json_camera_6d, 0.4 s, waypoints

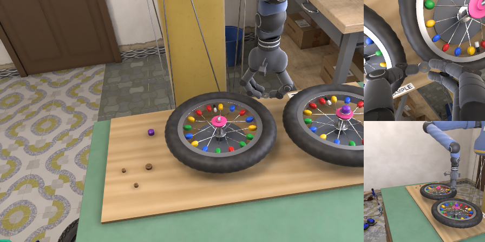R 267 -83 1026, 12 73 67, -89 -22 40, 19, tips 0 -23 159, 15 19 160, -15 18 160. Camera 789, -11 -73 -67
{"arm": {"position": [0.267, -0.083, 1.026], "rotation": [-0.447, 0.641, -0.624, -0.887, -0.223, 0.405], "gripper": 0.019, "thumb": [0.000, -0.023, 0.159], "index": [0.015, 0.019, 0.160], "middle": [-0.015, 0.018, 0.160]}}

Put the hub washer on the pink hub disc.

{"arm": {"position": [0.157, -0.045, 0.989], "rotation": [-0.447, 0.641, -0.624, -0.887, -0.229, 0.401], "gripper": 0.004, "thumb": [0.000, -0.018, 0.157], "index": [0.015, 0.015, 0.159], "middle": [-0.015, 0.015, 0.159]}}
